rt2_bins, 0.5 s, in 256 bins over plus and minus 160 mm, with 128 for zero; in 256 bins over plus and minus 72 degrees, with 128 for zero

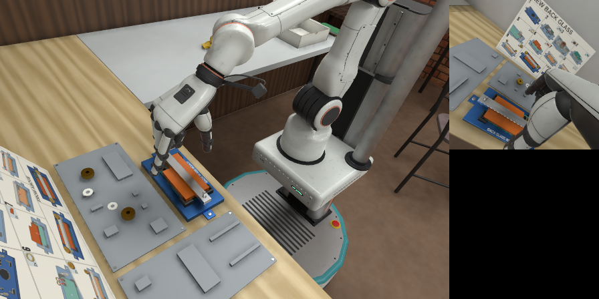R 530 -42 94, -1 -1 -100, 100 -1 -1, 89, tips 21 -10 176, 21 138 179, 9 62 106, -14 57 94, -30 55 84. Base. Camera 837 396 616, -53 -52 -67, -77 63 12

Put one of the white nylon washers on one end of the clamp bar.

0 150 124 128 128 126 135 146 128 143 127 128 114 128 128 128 128 128 128 128 128 128 128 128 128 128
